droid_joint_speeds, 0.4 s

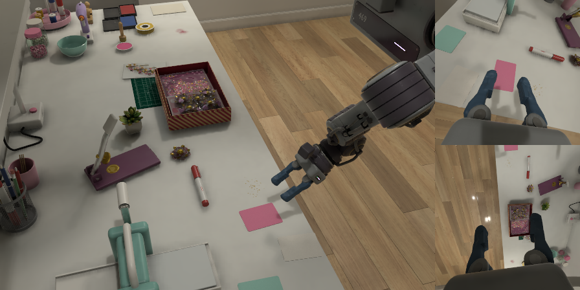R joints 164 26 56 100 69 -62 59, 333 -142 489, 11 19 -98, 96 22 15, 72. L joints 94 27 32 123 21 77 161, 374 187 90, 80 5 -60, 6 -100 0, 36. Torso joints 573. Base. Camera 683 770 775, -19 -73 -66, -97 26 0

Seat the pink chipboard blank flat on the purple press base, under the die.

[0.00, 0.00, 0.00, 0.00, 0.00, 0.00, 0.00, 0.00, -0.22, -0.13, -0.13, -0.40, -0.49, -0.12, -0.29, 0.50, -0.001, 0.000, 0.000, 0.000]
